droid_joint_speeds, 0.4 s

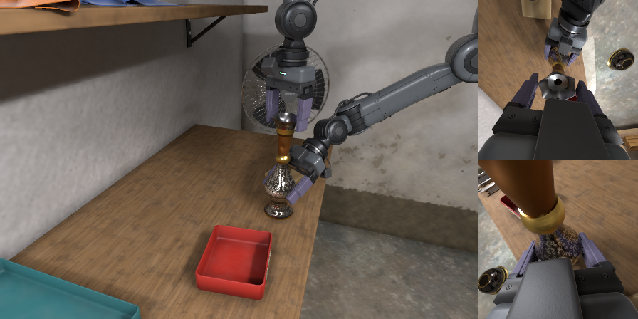R joints 2 -1 8 58 -45 -17 -27, 473 -93 67, 53 63 -57, 76 -65 0, 79. L joints 78 -13 -111 56 -68 1 37, 472 -94 252, 0 0 -100, -83 55 0, 76. Torso joints 740. Base. Camera 420 575 488, 21 -87 -45, -97 -24 1

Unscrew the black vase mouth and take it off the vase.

[0.00, 0.00, 0.00, 0.00, 0.00, 0.00, 0.00, 0.26, 0.23, -0.10, -0.45, 0.12, 0.33, 0.40, -1.69, 0.19, 0.000, 0.000, 0.000, 0.000]
